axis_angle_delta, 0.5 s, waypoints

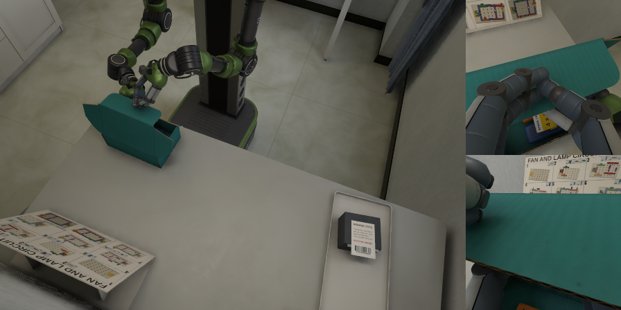R 589 -17 958, 90 42 -9, 42 -91 0, 0, tips 0 -5 144, 12 2 145, -12 4 146. L 545 7 1021, 74 -31 -60, -38 -92 0, 0, tips 0 1 144, 12 -3 146, -12 -3 146. Base. Camera 1042 563 1904, -46 -18 -87, -44 90 4

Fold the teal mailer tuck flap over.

right position: 0.9 0.0 -2.7; rotation: 0.12 0.92 -0.36 0.3; thumb: 0.0 0.0 -0.1; index: 0.0 0.2 0.1; middle: 0.0 -0.1 -0.1
left position: 1.1 0.1 -3.7; rotation: -0.35 -0.94 0.06 6.5; thumb: 0.0 -0.2 -0.1; index: 0.0 0.3 -0.1; middle: 0.0 0.3 -0.1
base: 0.0 0.0 0.0
